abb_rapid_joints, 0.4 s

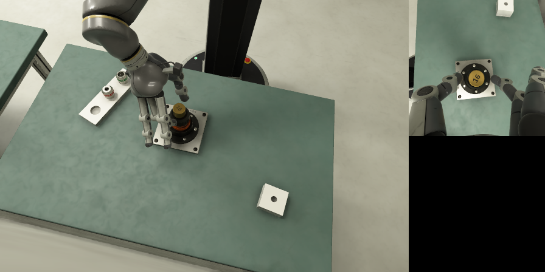R joints 10 52 -36 97 41 82 -83, 577 -203 134, 18 48 -86, 95 -32 2, 62, tips 0 -44 175, 30 118 163, 0 42 178, -30 120 161. Torso joints 852. Camera 934 -148 765, -40 3 -92, -2 100 5
MoveAbsJ [9.5,52.1,-35.7,97.1,41.0,81.5,-83.2], vmax, fine, tool0;
g_MoveTo 62.4;
Set_thumb [0.0,-43.7,175.4];
Set_index [30.3,117.7,163.1];
Set_middle [0.0,41.9,177.9];
Set_ring [-30.3,120.3,161.0];
Set_torso [852.4];

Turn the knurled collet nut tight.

MoveAbsJ [3.0,52.5,-34.2,88.9,19.2,77.5,-99.3], vmax, fine, tool0;
g_MoveTo 62.7;
Set_thumb [0.0,-44.1,175.5];
Set_index [30.3,124.2,157.0];
Set_middle [0.0,41.5,178.0];
Set_ring [-30.3,125.3,157.0];
